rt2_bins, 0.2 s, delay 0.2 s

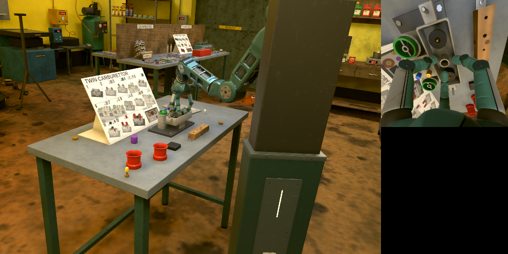R 451 318 101, 0 0 -100, -97 -25 0, 35, tips 0 -26 153, 22 13 152, -22 13 152. Base. Camera -974 355 545, 94 -6 -35, -4 -100 7

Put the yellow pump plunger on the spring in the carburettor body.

0 109 135 141 128 128 129 194 128 128 128 128 128 128 128 128 128 128 128 128
